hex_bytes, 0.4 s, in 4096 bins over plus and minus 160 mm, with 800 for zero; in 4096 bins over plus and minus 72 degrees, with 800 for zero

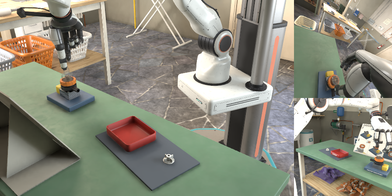R -312 406 1064, 0 100 0, -20 0 98, 68, tips 22 22 176, 34 111 178, 9 111 178, -14 57 94, -30 56 85. Camera 1355, -1 47 88, 100 2 0

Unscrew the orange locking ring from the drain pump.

7EF7E399980080080090080487D7F47FA7BB7FA8007CF7FA8007FF7EC8028007E5
